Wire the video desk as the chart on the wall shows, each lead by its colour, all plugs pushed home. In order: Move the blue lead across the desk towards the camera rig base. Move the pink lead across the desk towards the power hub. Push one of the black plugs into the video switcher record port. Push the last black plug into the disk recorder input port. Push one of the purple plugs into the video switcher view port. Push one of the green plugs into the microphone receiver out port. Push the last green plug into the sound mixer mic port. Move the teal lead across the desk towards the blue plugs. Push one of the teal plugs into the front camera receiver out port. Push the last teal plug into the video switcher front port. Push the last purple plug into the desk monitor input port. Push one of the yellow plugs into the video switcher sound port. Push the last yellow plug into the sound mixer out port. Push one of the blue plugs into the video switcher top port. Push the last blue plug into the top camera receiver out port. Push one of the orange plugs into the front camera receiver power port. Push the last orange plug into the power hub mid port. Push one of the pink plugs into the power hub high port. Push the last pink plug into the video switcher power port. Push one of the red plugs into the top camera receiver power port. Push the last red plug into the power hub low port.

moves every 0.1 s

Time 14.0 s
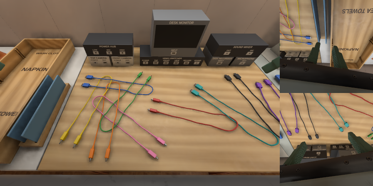C553 R598554311493597525403500475110e642531239 L404554313507597525404500527033e358529240 E500553

B504510495
B503507497
hold
hold
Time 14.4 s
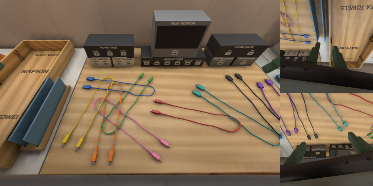C553 R598554311493597525403500475110e642531239 L404554313507597525404500527033e358529240 E500553

hold
hold
R499500500
hold
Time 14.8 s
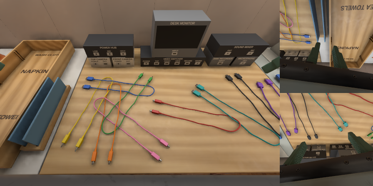C553 R598554311493597525403500475110e642531239 L404554313507597525404500527033e358529240 E500553

hold
R499501500500500500481 L502501500
R491503502500501500500 L509505503
R481507505500502500468 L520510506499499500497
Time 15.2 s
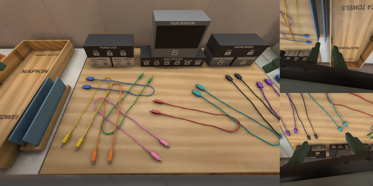C553 R596555311493596525403500475091e642531240 L406555313507597525404500527033e358529241 E500553

R469512509499503500500 L534517510
R459517512499504499477 L545523513499498500500
R451519513499504499500 L551527515499498500500
R446520514499505500477e477494540 L555528515499498500500e524494542
